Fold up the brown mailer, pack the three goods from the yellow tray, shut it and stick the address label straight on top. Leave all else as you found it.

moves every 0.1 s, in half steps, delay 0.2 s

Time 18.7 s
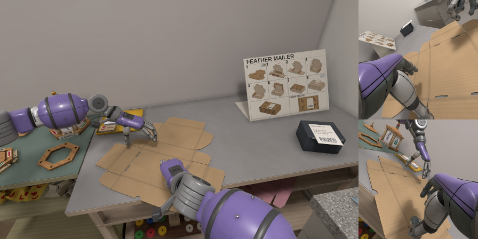C535 R483625342489594531466467588030t516516611i516577609m506543574r490540566e547573251 L451626396511599503401511499096t515512623i521394624m504394625r487393622e363572355

R457510488507508502500t500499496i500501500m499500500r499500500 L516512459500522510500
R457510491508508504500t499500498i500499499 L519512459500524510500
R457510491508510504500t500497498i499504500r500500501 L517512458499524511500
R456510489507510502500i500502500 L517510458500524510500
R461512490506508501500 L512512464499520508500
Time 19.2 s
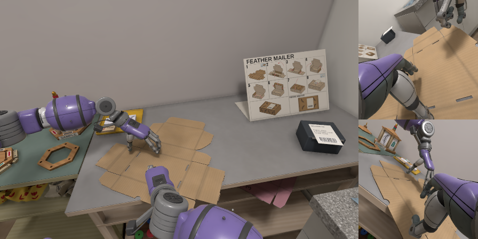C535 R472627339489592538474460588028t516517609i516576608m506543574r490540566e544583255 L455629385503600501402502520096t515512623i521394624m504394625r487393622e368573356

R477522493 L505518478499512506500e514498502
R492534499503502500500 L495522494
R501542502 L493522503
R501544502 L491524505
R501540502e493512498 L491524505
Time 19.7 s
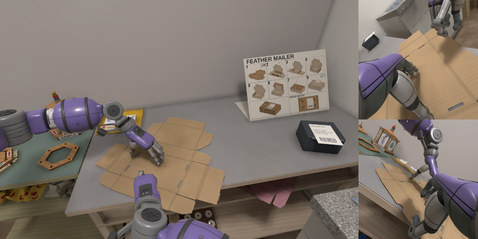C535 R465631338490590543480456588029t516516607i516578608m506543574r490540566e539593256 L458633378496600501406496533096t515512623i521394624m504394625r487393622e372573356

R501536502 L491526505
R501524502 L493526503
hold
Lm498504503
hold
